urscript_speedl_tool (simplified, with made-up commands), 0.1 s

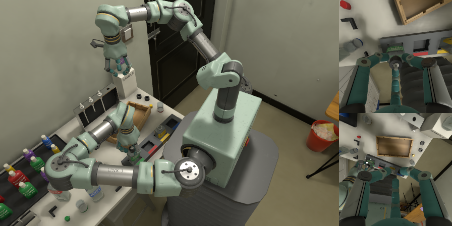R -220 687 806, 0 100 0, 73 0 68, 24, tips 0 -20 146, 17 10 146, -17 10 147. L -182 939 585, 0 100 0, 29 0 96, 34, tips 0 25 147, 21 -12 146, -22 -13 147. Base. Camera 1958, -1 77 64, 100 2 0

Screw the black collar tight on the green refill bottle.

right: speedl(in_tool([0.000, 0.000, 0.000, 0.00, 0.00, 0.00]), a=5)
right: rq_move(212)
right: set_thumb([0.000, 0.000, 0.000])
right: set_index([0.000, 0.000, 0.000])
right: set_middle([0.000, 0.000, 0.000])
left: speedl(in_tool([0.000, 0.000, 0.000, 0.00, 0.01, -1.99]), a=5)
left: rq_move(194)
left: set_thumb([0.000, 0.000, 0.000])
left: set_index([0.000, 0.000, 0.000])
left: set_middle([0.000, 0.000, 0.000])
set_base([0.000, 0.000, 0.00])
